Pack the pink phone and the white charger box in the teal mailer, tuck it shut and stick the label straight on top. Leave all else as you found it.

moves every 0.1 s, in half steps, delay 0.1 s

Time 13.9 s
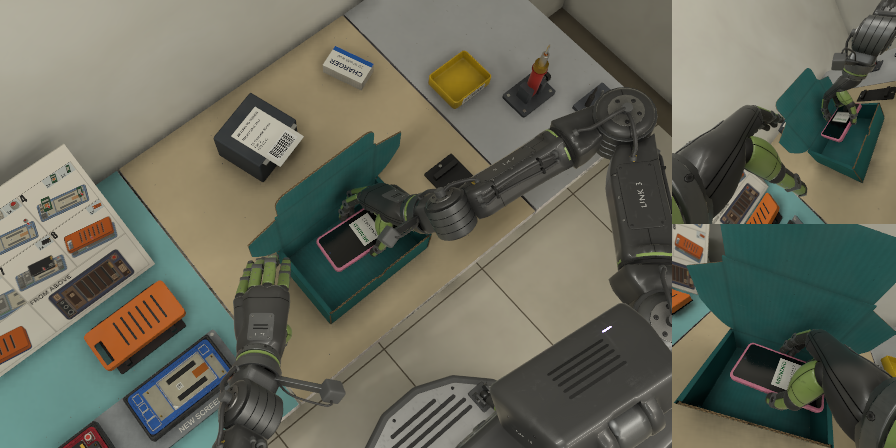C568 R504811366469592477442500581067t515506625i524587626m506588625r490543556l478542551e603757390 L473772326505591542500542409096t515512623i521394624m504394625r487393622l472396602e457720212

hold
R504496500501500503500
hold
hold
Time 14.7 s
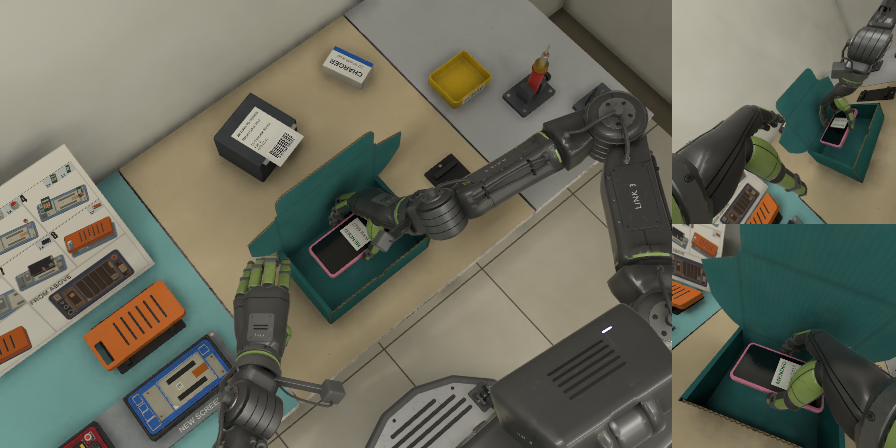C568 R501815365469592476438500578067t515506625i524587626m506588625r490543556l478542551e601760390 L473772326505591542500542409096t515512623i521394624m504394625r487393622l472396602e457720212

R502556501
R503544499500500500500
R503532499
R503520499
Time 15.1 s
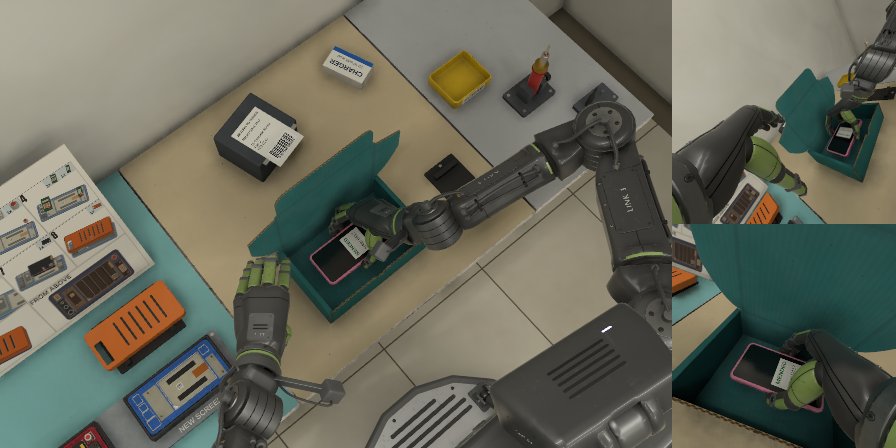C568 R501827366469592476438500578067t515506625i524587626m506588625r490543556l478542551e600766389 L473772326505591542500542409096t515512623i521394624m504394625r487393622l472396602e457720212

R503508499
hold
Rt503520499i499490500m499490499
hold
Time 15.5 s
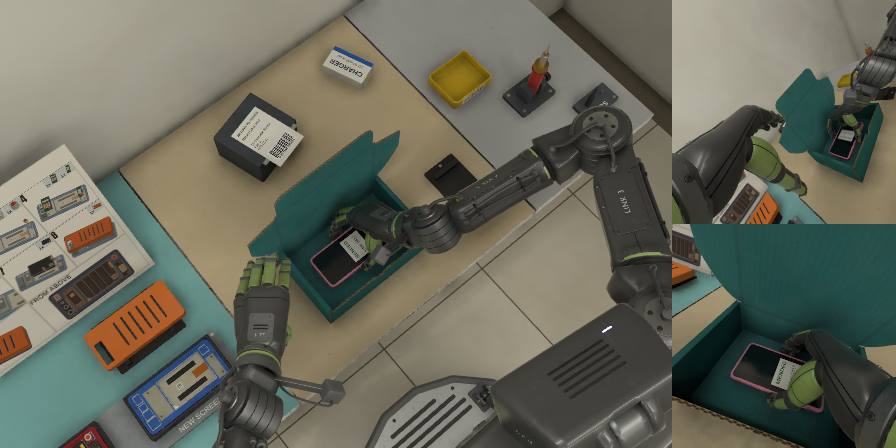C568 R501830366469592476438500578067t515506625i524587626m507588625r490543556l478542551e600769389 L474772326505591542500542409096t515512623i521394624m504394625r487393622l472396602e457720212

Rt502515499i499492500m499492499
Rt500505500i500497500m500497500
Rt499499500i500501500m500501500
R502496501t499497500i500503500m500504500
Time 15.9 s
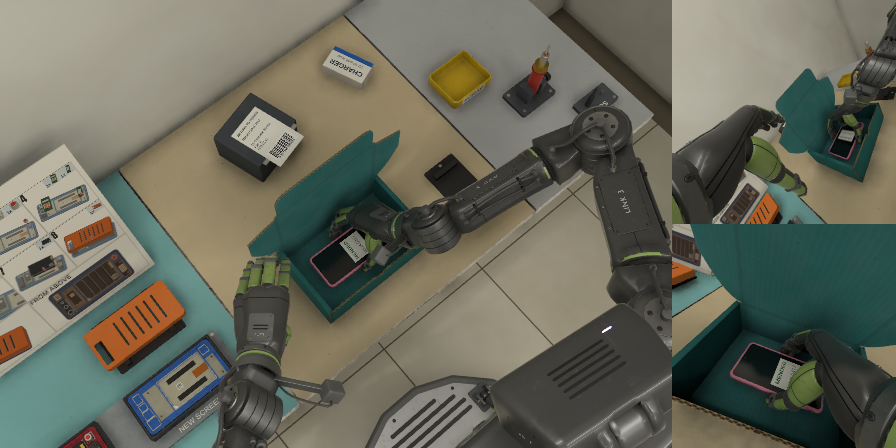C568 R501830365469592476438500578068t516505624i524588626m506588625r490543556l478542551e600769389 L473772326505591542500542409096t515512623i521394624m504394625r487393622l472396602e457720212

R502492501t499496500i500505500m500506500
R503468499t499488500i500511500m500513500r500498504l500498504
R504438498t500491500m500513500r500499504l500499503
R511414502500504500500m500511499r500498507l501498506e515448506
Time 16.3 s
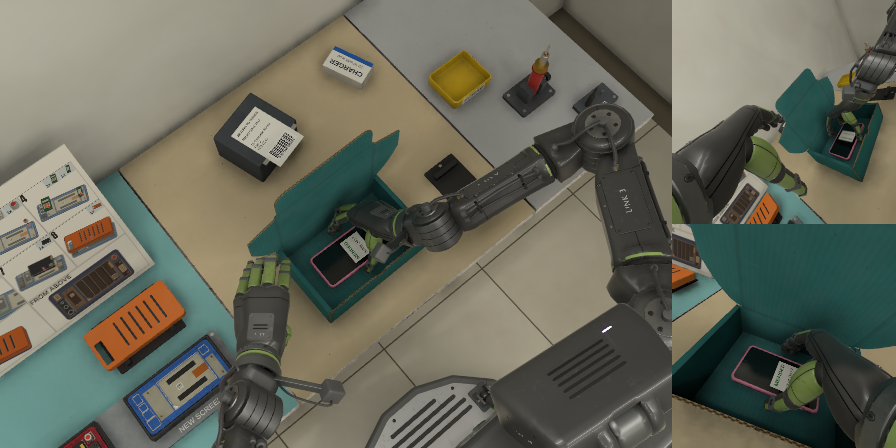C568 R501826365469592476438500579087t515495625i524597626m506597626r490541558l478541553e600767389 L473773326505591542500542409096t515512623i521394624m504394625r487393622l472396602e457720212

R525408508502508501500l501499503e523442504
R551430524502518504500m500502499r500500504l500500502e553462501
R575462542503528507500m500498500r500500502l500500502e576488497
R588482552502534508500m500496501r500500502e588502492
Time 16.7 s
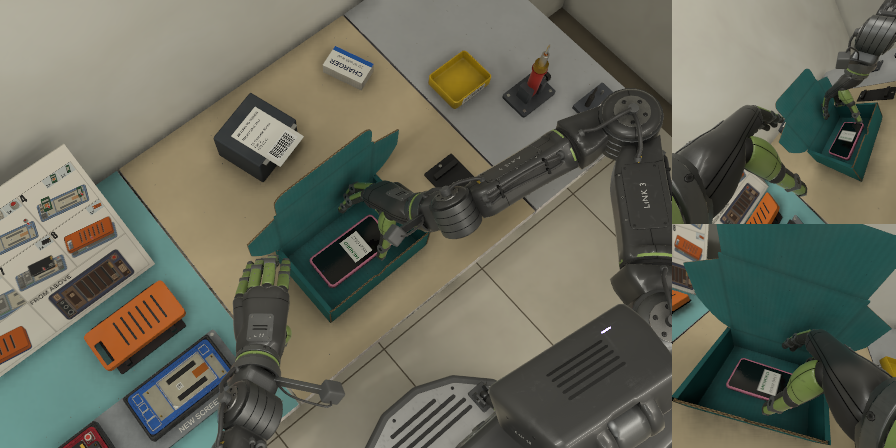C568 R509810369465592480446498584094t515493624i524600626m506605625r490541564l478540556e607757390 L473773326505591542500542409096t515512623i521394624m504394625r487393622l472396602e457720212

R590488556503536507500r500500502e588506485
R584492562503536507500l500500502e582504484
R573494569503536507500m500499500r500500501e572502480
R560496580503534507500e558502481
